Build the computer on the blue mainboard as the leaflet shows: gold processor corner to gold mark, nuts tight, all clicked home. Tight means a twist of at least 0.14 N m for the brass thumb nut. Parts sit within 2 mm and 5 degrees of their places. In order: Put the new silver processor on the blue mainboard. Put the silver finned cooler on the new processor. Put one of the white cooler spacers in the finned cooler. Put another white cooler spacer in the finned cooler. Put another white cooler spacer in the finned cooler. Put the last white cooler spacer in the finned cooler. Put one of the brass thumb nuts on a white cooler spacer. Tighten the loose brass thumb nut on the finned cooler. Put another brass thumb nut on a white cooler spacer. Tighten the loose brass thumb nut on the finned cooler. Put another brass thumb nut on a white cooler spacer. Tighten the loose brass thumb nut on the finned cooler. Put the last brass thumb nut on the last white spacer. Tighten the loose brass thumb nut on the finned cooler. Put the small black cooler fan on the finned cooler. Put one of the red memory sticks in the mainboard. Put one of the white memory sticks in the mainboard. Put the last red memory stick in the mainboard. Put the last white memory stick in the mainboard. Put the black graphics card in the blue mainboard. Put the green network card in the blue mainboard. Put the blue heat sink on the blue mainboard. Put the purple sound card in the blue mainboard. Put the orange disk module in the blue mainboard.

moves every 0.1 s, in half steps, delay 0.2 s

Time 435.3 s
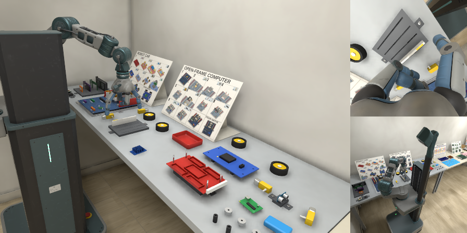C523 R439620546500600500439500580000t500522629i587500658m500483596r413500658e374529561

R500548500
R500540500
R500524500m500494500
R498510500
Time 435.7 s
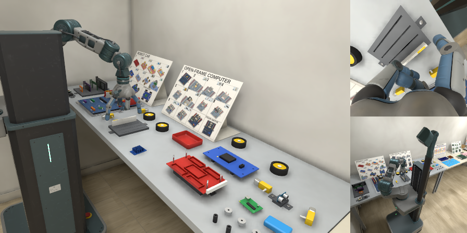C523 R439628546500600500439500580000t500522629i587500658m500483596r413500658e375532561

hold
hold
R502500500
hold
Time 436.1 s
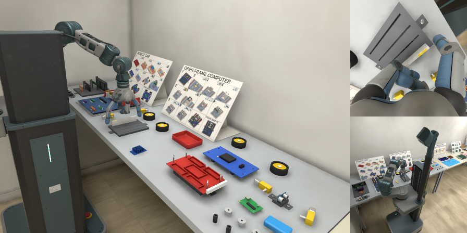C523 R439631546500600500439500580000t500523629i587500658m500483596r413500658e376534561

hold
Rt500498504i496500500r505500500
Rt500489514i482500504r520500504
Rt500488514i480500504r520500504
Ri480500503m500495501r520500503
Ri480500502m500497501r520500501
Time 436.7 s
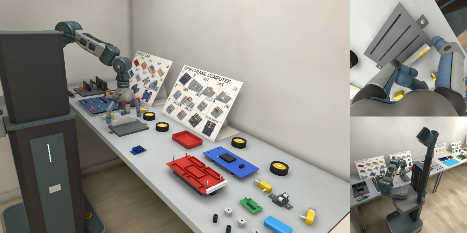C523 R439631546500600500439500580000t500512642i576500660m500480597r426500660e376534561

Ri480500502r520500501
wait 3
R500488500
R500472500
R499450504
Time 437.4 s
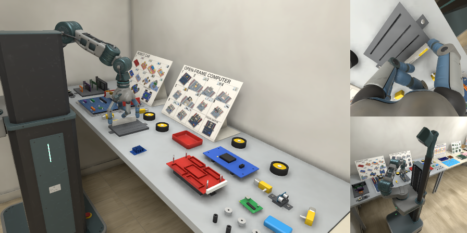C523 R439631546500600500439500580000t500508645i574500661m500478598r427500660e376533561

R498436510
R497444531
R494462555
R491480586
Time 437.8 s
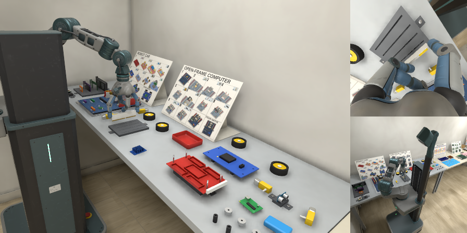C523 R439620548501600500440500580000t500508645i574500661m500478598r427500660e373528563

R486492609
R484496622
R485496628e481506549
R485498630
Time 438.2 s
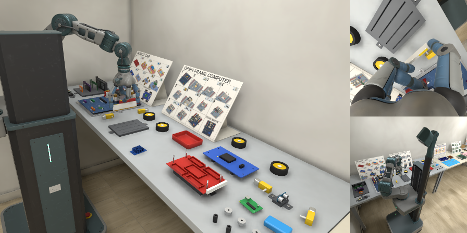C523 R437616568500600500440500580000t500508645i574500661m500478598r427500660e369526572

R483498628
R486500623
R487506613
R489520585
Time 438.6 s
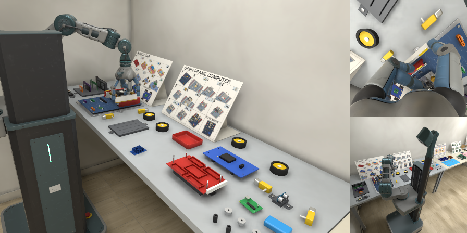C523 R434615592500600500440501580000t500508645i574500661m500478598r427500660e367527580

R492532556
R496530529
R500520514
hold
